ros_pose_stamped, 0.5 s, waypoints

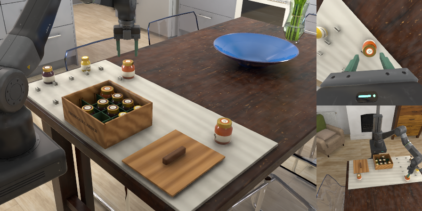R 695 260 127, 0 0 -100, 79 -61 0, 63. Base. Camera -188 -888 697, 59 63 -50, 74 -67 2
pose: {position: {x: 0.6953, y: 0.2604, z: 0.1268}, orientation: {x: 0.897, y: 0.443, z: -0.002, w: 0.001}}
gripper: {position: 0.0629}
base: {forward: 0.0000, left: 0.0000, turn_left: 0.000}

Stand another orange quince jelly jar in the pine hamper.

pose: {position: {x: 0.6999, y: 0.2623, z: 0.0971}, orientation: {x: 0.896, y: 0.444, z: 0.002, w: 0.000}}
base: {forward: 0.0002, left: 0.0002, turn_left: 0.000}
